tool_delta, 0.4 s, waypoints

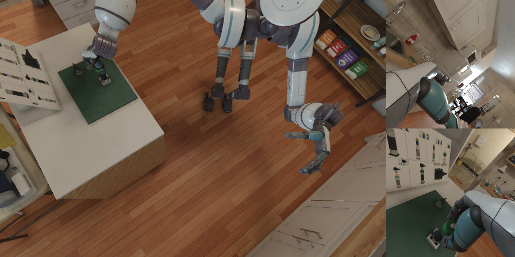R -396 928 639, 0 100 1, -82 0 58, 46, tips 22 25 153, 30 90 154, 6 91 155. L 477 711 168, -96 5 -27, -26 11 96, 119, tips 21 13 152, 30 -130 154, 6 -130 154. Base. Camera 1070, 10 94 33, 99 -11 0

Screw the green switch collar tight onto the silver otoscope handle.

R498500500499501425501t500500500m500499500 L500500500500500500500 B500500500
